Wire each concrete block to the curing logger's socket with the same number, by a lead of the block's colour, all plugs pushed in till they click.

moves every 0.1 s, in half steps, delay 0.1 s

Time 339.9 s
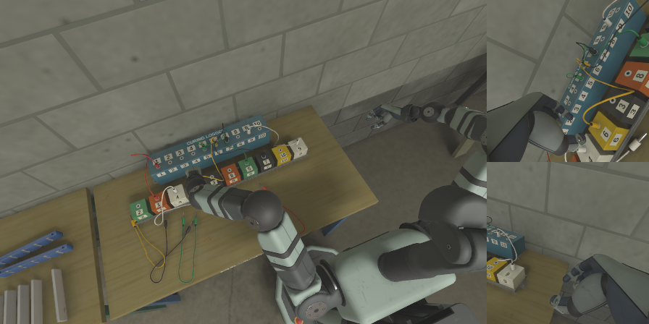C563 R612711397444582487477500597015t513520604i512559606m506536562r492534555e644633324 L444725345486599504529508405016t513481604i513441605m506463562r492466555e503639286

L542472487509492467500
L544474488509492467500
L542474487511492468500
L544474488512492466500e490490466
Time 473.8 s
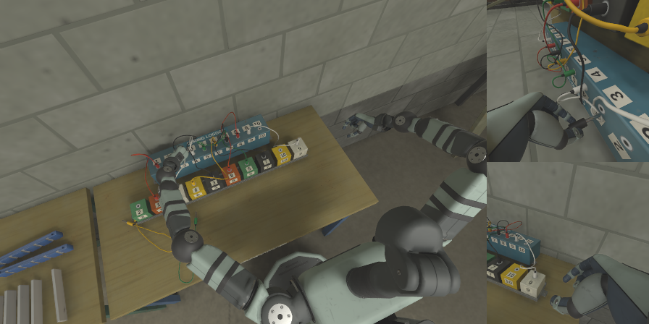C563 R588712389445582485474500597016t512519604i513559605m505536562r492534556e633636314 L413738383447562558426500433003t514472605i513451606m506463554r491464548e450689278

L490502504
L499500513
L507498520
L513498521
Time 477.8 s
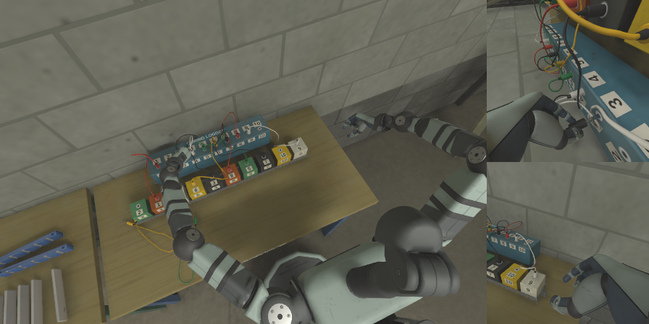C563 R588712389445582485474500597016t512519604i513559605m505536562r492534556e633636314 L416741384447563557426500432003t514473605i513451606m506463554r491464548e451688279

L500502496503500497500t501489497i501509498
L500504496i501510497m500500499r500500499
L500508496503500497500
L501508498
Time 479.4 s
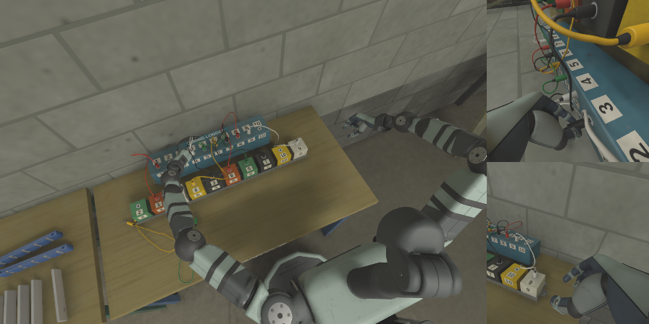C563 R589712389445582485474500597016t512519604i513559605m505536562r492534556e633636314 L416745384448562559426503433002t512471604i513451606m506463553r491464547e450692279

L500500496t501495499i501506499
L500498496t500501500i501500500
L500500496i499499500
hold
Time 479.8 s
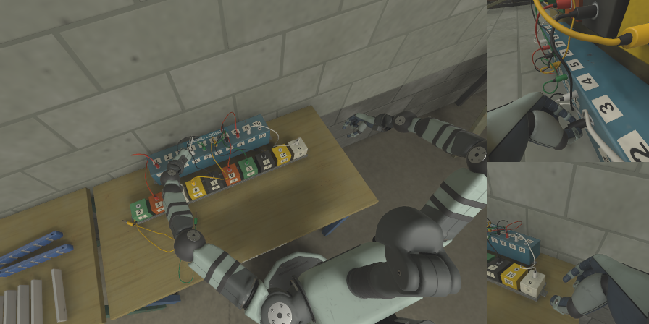C563 R588712389445582485474500597016t512519604i513559605m505536562r492534556e633636314 L416745384449562559426503433004t512473604i514449607m506463553r491464547e450692279

L500496496t500501499i500499499
L499482497496500500500t500503500i500498499
L498468499493500501500t500508500i499493499m500500502r500501502
L503472499t500508501i499491499m500502504r500502505
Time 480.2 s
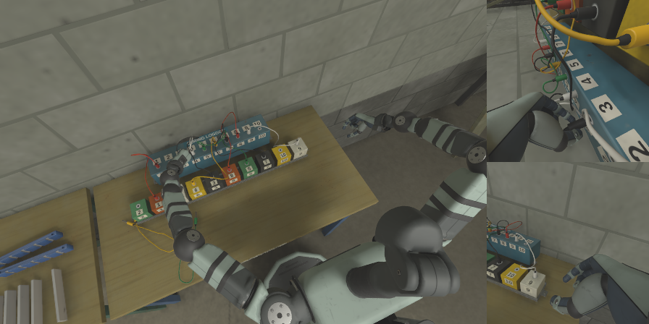C563 R588712389445582485474500597016t512519604i513559605m505536562r492534556e633636314 L415742384448564557426501432008t512475604i513446606m506463553r491464547e451689280

L503488497t500505500i499494499m499500505r500502506
Li500498500m499500505r500501505
Lm500500505r500500504
Lm500500502
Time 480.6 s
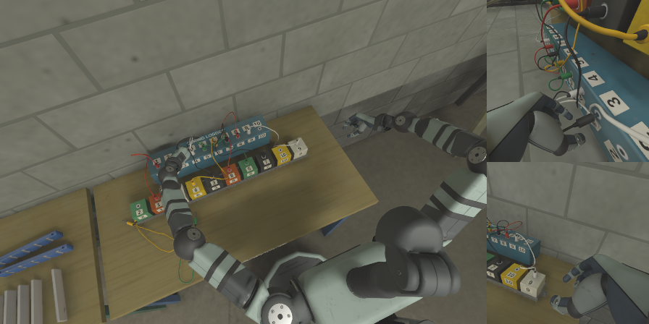C563 R588712389445582485474500597016t512519604i513559605m505536562r492534556e633636314 L415741384448564557426500432016t512480604i513440605m505463559r491466553e451688280

Li500501500m500500502
L503496499m500500502
L501494503m500500502
L500496504t501498501i500504500
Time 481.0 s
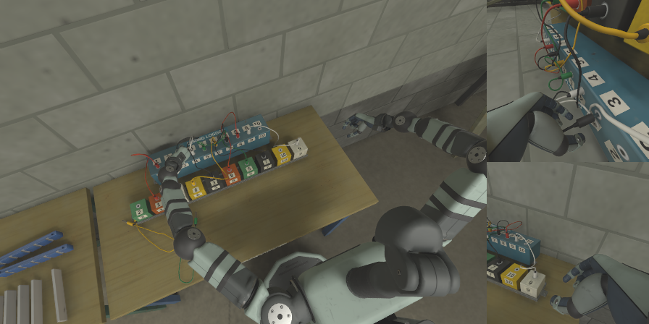C563 R588712389445582485474500597016t512519604i513559605m505536562r492534556e633636314 L416740384448564557426500432015t512480604i513440605m505464562r491466555e451689280

L501500503t501496501i500505500
Lt500496500i500505500
Lt500495500i500505500
Lt500495500i500505500
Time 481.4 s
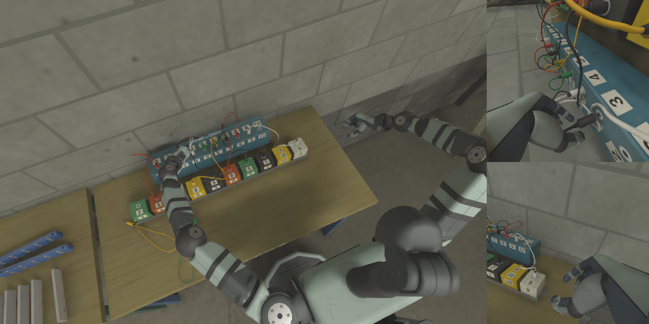C563 R588712389445582485474500597016t512519604i513559605m505536562r492534556e633636314 L416741385448564557426500432009t513476605i513446605m505464562r491466555e452689281

Li500505500
Lt500495500i501506500
Lt500495500i501506500
L502500496t500495500i501506500
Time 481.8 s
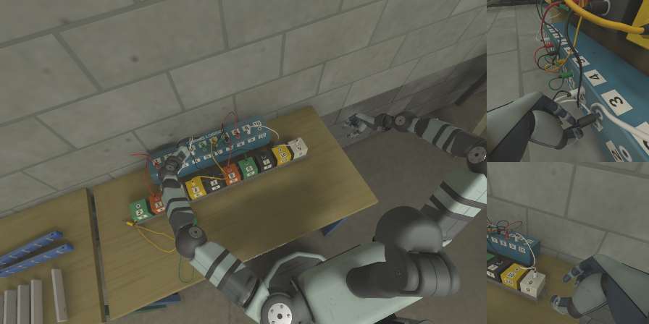C563 R588712389445582485474500597016t512519604i513559605m505536562r492534556e633636314 L415741385448564557426500432000t513470605i514453606m505464562r491466555e452689281

Lt500494500i501506500
L502506496
L502516496t501493497i501507497
L500528494t502486495i502514495m500500497r500500497
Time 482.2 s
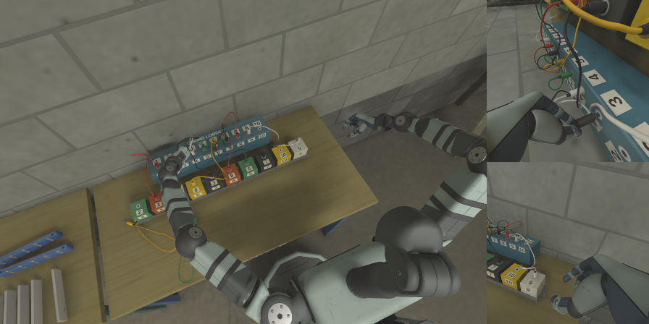C563 R589712389445582485474500597016t512519604i513559605m505536562r492534556e633636314 L416741385448563557426501432000t512469605i514456606m505464562r491466555e452690281

L499540491t503481493i503518493
L497550490t504479492i504519491
L498562488t504478491i504521490m500500497r500500498
L501560487t505477490i505523489r500500498
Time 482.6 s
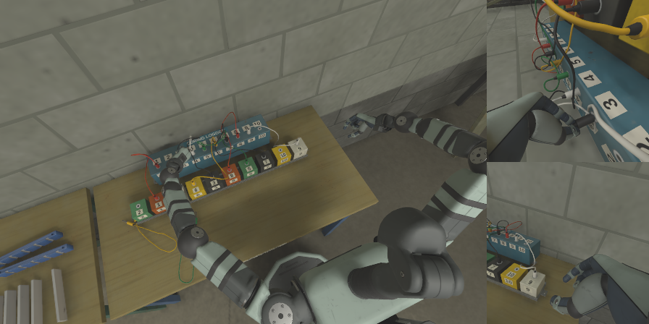C563 R589712389444582486474500597016t512519604i513559605m505536562r492534556e633636314 L415744385447561559426502432000t510466604i514457606m505463559r491466552e452693282

L502564486m500500497r500500498
L501568487m500500497r500500498
L495506502500500500500r500500498
hold
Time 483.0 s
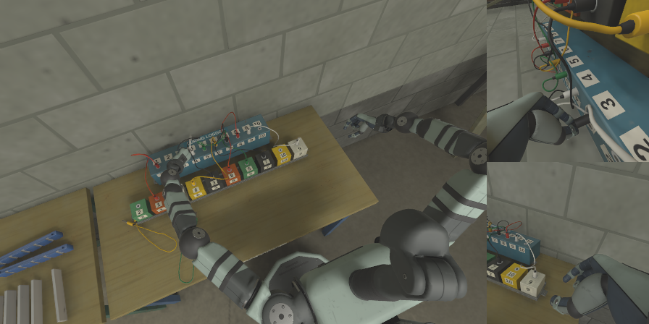C563 R589712389444582486475500597016t512519604i513559605m505536562r492534556e633636315 L415744385447560560426503432000t510465604i514457605m505463555r492466550e452694282

Lt505479491m500500498r500499498
hold
hold
Lm500499499r500499499
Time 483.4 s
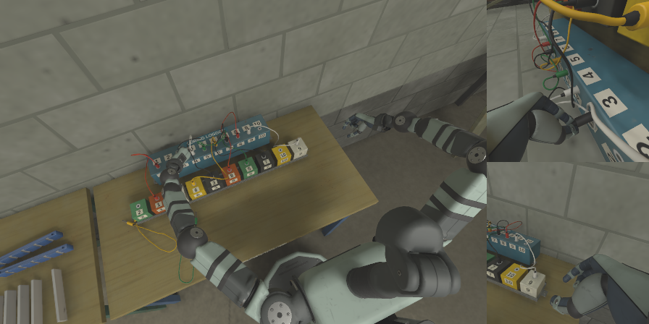C563 R589712389445582485474500597016t512519604i513559605m505536562r492534556e633636314 L415744386447559560426503432000t510464604i514459605m505463554r491465548e452693281

hold
L500506494t505482493i504517492m500499500r500499500
Lt504495497i501504497m500501504r500501504
Lt504508500i499490500m500502507r500500506
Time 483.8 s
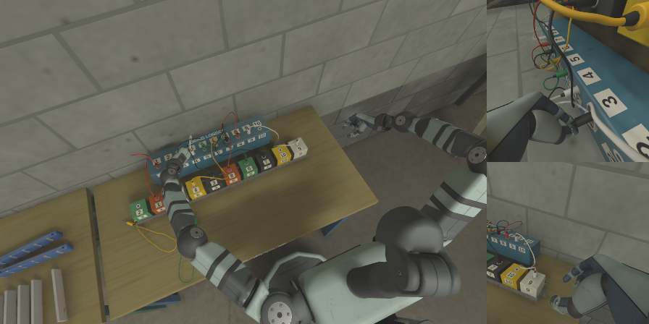C563 R589712389445582485474500597016t512519604i513559605m505536562r492534556e633636314 L415744386447560560426503432000t509464604i514459605m505463554r491464548e452693281

L500506494498500499500t503512501i498487501m500500506r500502507
Lt503512501i498486500m500500503r500501505
Lm500500502
L502488494496500498500t501503500i500497500m500500502
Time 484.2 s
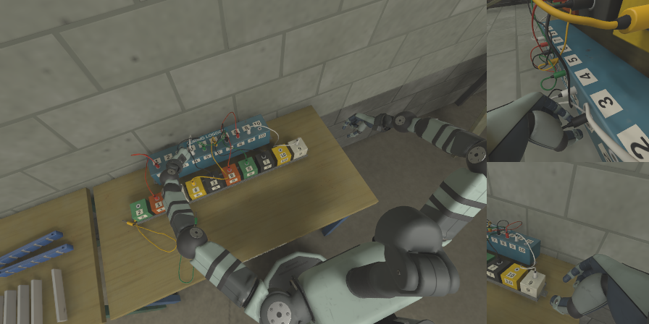C563 R588712389445582485474500597016t512519604i513559605m505536562r492534556e633636314 L414745385447560560426503432009t513476604i513445605m505464560r492466555e452693281

L506476492488500497500t500499500i500499500m500500503
L507476492488500497500t500494500i500503500
Lt500495500i500504500
Lt500495500
